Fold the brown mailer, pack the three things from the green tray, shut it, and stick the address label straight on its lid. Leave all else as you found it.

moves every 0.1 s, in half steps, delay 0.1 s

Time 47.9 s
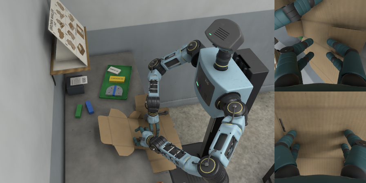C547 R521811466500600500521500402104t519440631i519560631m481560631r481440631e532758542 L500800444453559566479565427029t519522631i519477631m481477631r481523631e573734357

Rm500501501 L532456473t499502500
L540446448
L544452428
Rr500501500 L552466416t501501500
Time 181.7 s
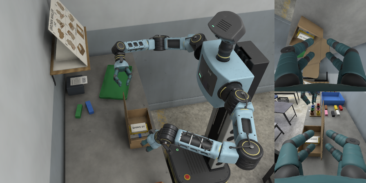C547 R480747494514543411401498483025t519479631i519521631m481520631r481479630e538739581 L512762408467585541427504432028t519522631i519478631m481478631r481522631e604714362

R510530431 L449482496497548537500e470496508
R512528440 L448480497497548537500
R511524451 L451480498497546534500
R510514468 L466486500497534524500
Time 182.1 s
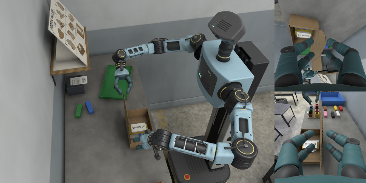C547 R481752483513543411401498484025t519479631i519521631m481521631r481479631e536742576 L503759408463578550412487455028t519522631i519478631m481478631r481522631e599714363

hold
hold
R503500500 L501496502500500503500
hold
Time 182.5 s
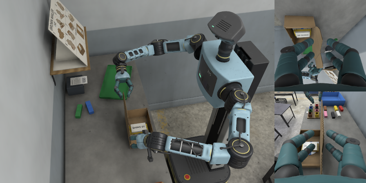C547 R482753480513543410401498484025t519479631i519521631m481521631r481479631e536743574 L499757408463576553408479466028t519522631i519478631m481478631r481522631e595714364

R501500502
hold
hold
R501496504
hold
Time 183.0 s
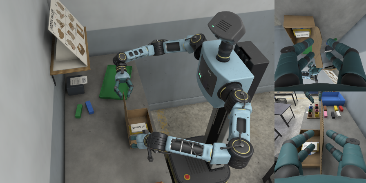C547 R482753480513543410401498484025t519479631i519521631m481521631r481479631e536743574 L499757408462576553409479465028t519522631i519478631m481478631r481522631e596714364

hold
hold
hold
R508502501494500524500t500505500i500490501m500495500r500510501
R514504501491500547500
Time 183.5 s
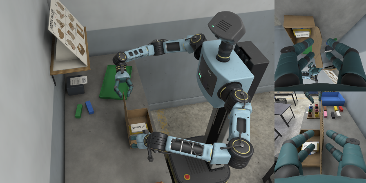C547 R482753480513543410401498484025t519479631i519521631m481521631r481479631e536743574 L499757408462576553409479465028t519522631i519478631m481478631r481522631e596714364

R518504503488500566500t500505500i500495500m500495500r500504500
R522504505489500570500t500505500i500496500m500495500r500504500
R522504505491500566500t500505500i500498500m500495500
R521506506490500559500t500501500i500495499m500497499r500504499e534516534
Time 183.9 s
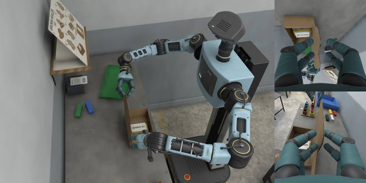C547 R484754480498539408408463486012t519486631i519514632m481515631r481487631e542747581 L499757408462576553409479465028t519522631i519478631m481478631r481522631e596714364

R520508504490498553500t500503498i500490496m500493497r500509496
R518510503490498550500t500505497i500484493m500489495r500515494
R517512504492500549500t500506497i500483492m500489495r500516493
R514512504493500551500i500483492
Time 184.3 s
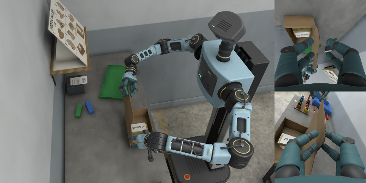C547 R487755480489533406422439488008t519490629i519514632m481508629r481487631e547749585 L499757408462576553409479465028t519522631i519478631m481478631r481522631e596714364

R514514504492500552500m500497498
R512516505492500552500
R511516504492500552500
R511518504492500552500i500485494
